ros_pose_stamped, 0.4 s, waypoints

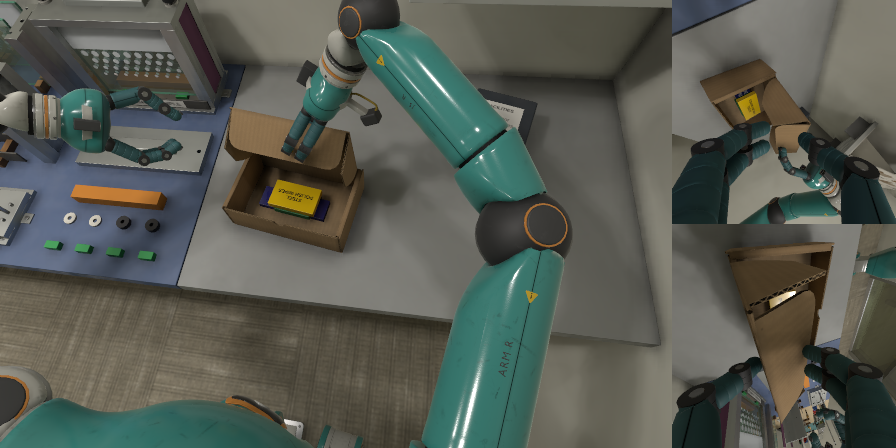R 576 31 976, -15 45 -88, -98 8 21, 44, tips 0 -32 145, 12 28 147, -12 30 147. L 530 235 1010, 44 -68 -58, 76 -6 65, 30, tips 0 24 146, 12 -23 146, -12 -23 147. Base. Camera 207 -162 1505, 39 17 -90, 24 -97 -8
right_pose: {position: {x: 0.5760, y: 0.0308, z: 0.9757}, orientation: {x: -0.641, y: 0.727, z: 0.226, w: 0.095}}
right_gripper: {position: 0.0440}
right_thumb: {thumb_x: 0.0000, thumb_y: -0.0322, thumb_z: 0.1451}
right_index: {index_x: 0.0115, index_y: 0.0279, index_z: 0.1466}
right_middle: {middle_x: -0.0115, middle_y: 0.0299, middle_z: 0.1465}
left_pose: {position: {x: 0.5301, y: 0.2346, z: 1.0097}, orientation: {x: 0.727, y: 0.514, z: -0.016, w: 0.456}}
left_gripper: {position: 0.0298}
left_thumb: {thumb_x: 0.0000, thumb_y: 0.0240, thumb_z: 0.1458}
left_index: {index_x: 0.0115, index_y: -0.0229, index_z: 0.1463}
left_middle: {middle_x: -0.0115, middle_y: -0.0230, middle_z: 0.1470}
base: {forward: 0.0000, left: 0.0000, turn_left: 0.000}

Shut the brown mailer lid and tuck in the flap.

right_pose: {position: {x: 0.5378, y: 0.0337, z: 0.9489}, orientation: {x: -0.657, y: 0.719, z: 0.180, w: 0.134}}
right_gripper: {position: 0.0310}
right_thumb: {thumb_x: 0.0000, thumb_y: -0.0299, thumb_z: 0.1454}
right_index: {index_x: 0.0115, index_y: 0.0275, index_z: 0.1468}
right_middle: {middle_x: -0.0115, middle_y: 0.0303, middle_z: 0.1466}
left_pose: {position: {x: 0.5304, y: 0.2345, z: 1.0095}, orientation: {x: 0.727, y: 0.513, z: -0.016, w: 0.456}}
left_gripper: {position: 0.0303}
left_thumb: {thumb_x: 0.0000, thumb_y: 0.0240, thumb_z: 0.1459}
left_index: {index_x: 0.0115, index_y: -0.0223, index_z: 0.1464}
left_middle: {middle_x: -0.0115, middle_y: -0.0233, middle_z: 0.1472}
base: {forward: -0.0001, left: 0.0000, turn_left: 0.000}
